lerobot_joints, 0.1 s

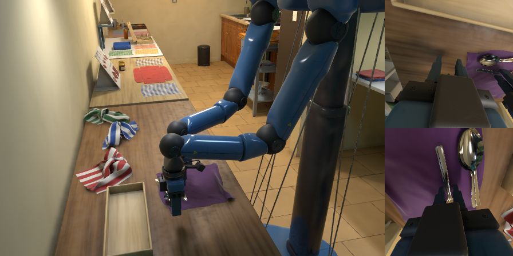R joints -31 21 69 0 -90 -62, 494 36 825, 1 0 -100, 100 5 1, 22. L joints 4 17 84 0 -102 -4, 542 245 877, 0 0 -100, -1 -100 0, 35. Torso joints 744. Base. Camera 647 1065 1540, -18 -89 -42, -98 21 -2
{"right_j1.pos": -31.4, "right_j2.pos": 21.2, "right_j3.pos": 69.1, "right_j4.pos": -0.1, "right_j5.pos": -90.0, "right_j6.pos": -61.5, "right_grip.pos": 23, "left_j1.pos": 3.7, "left_j2.pos": 17.4, "left_j3.pos": 84.1, "left_j4.pos": 0.0, "left_j5.pos": -101.5, "left_j6.pos": -4.0, "left_grip.pos": 37, "t1.pos": 744.1, "forward.pos": 0.0, "left.pos": 0.0, "turn_left.pos": 0.0}

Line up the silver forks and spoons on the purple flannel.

{"right_j1.pos": -31.4, "right_j2.pos": 20.9, "right_j3.pos": 70.6, "right_j4.pos": -0.1, "right_j5.pos": -91.2, "right_j6.pos": -61.5, "right_grip.pos": 23, "left_j1.pos": 3.6, "left_j2.pos": 17.4, "left_j3.pos": 84.1, "left_j4.pos": 0.0, "left_j5.pos": -101.5, "left_j6.pos": -4.0, "left_grip.pos": 37, "t1.pos": 744.1, "forward.pos": -0.1, "left.pos": 0.0, "turn_left.pos": 0.0}
